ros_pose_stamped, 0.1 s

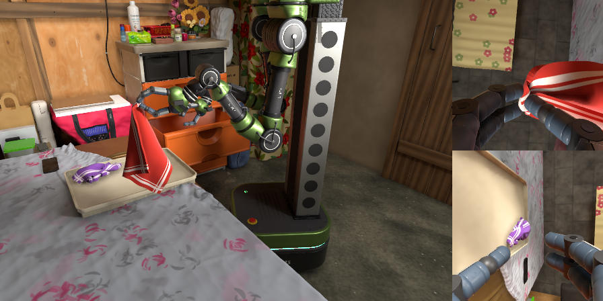R 466 -104 706, 70 64 -31, 23 21 95, 36, tips 0 -27 146, 12 26 146, -12 26 146. L 563 350 913, 98 19 -3, -3 0 -100, 0, tips 0 5 144, 12 -12 147, -12 -12 147. Base. Camera 343 1353 1192, -5 -91 -41, -100 6 0
right_pose: {position: {x: 0.4663, y: -0.1041, z: 0.7056}, orientation: {x: 0.329, y: 0.740, z: 0.537, w: 0.237}}
right_gripper: {position: 0.0359}
right_thumb: {thumb_x: 0.0000, thumb_y: -0.0271, thumb_z: 0.1456}
right_index: {index_x: 0.0115, index_y: 0.0261, index_z: 0.1462}
right_middle: {middle_x: -0.0115, middle_y: 0.0257, middle_z: 0.1464}
left_pose: {position: {x: 0.5630, y: 0.3496, z: 0.9125}, orientation: {x: -0.555, y: 0.456, z: -0.441, w: 0.538}}
left_gripper: {position: 0.0001}
left_thumb: {thumb_x: 0.0000, thumb_y: 0.0050, thumb_z: 0.1445}
left_index: {index_x: 0.0115, index_y: -0.0119, index_z: 0.1466}
left_middle: {middle_x: -0.0115, middle_y: -0.0124, middle_z: 0.1467}
base: {forward: 0.0000, left: 0.0000, turn_left: 0.000}

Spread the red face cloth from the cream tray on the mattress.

right_pose: {position: {x: 0.4674, y: -0.1065, z: 0.7045}, orientation: {x: 0.329, y: 0.739, z: 0.538, w: 0.236}}
right_gripper: {position: 0.0364}
right_thumb: {thumb_x: 0.0000, thumb_y: -0.0274, thumb_z: 0.1455}
right_index: {index_x: 0.0115, index_y: 0.0262, index_z: 0.1461}
right_middle: {middle_x: -0.0115, middle_y: 0.0264, middle_z: 0.1464}
left_pose: {position: {x: 0.5644, y: 0.3467, z: 0.9129}, orientation: {x: -0.555, y: 0.457, z: -0.439, w: 0.539}}
left_gripper: {position: 0.0000}
left_thumb: {thumb_x: 0.0000, thumb_y: -0.0220, thumb_z: 0.1276}
left_index: {index_x: 0.0115, index_y: 0.0106, index_z: 0.1356}
left_middle: {middle_x: -0.0115, middle_y: 0.0110, middle_z: 0.1355}
base: {forward: 0.0009, left: 0.0118, turn_left: 0.032}
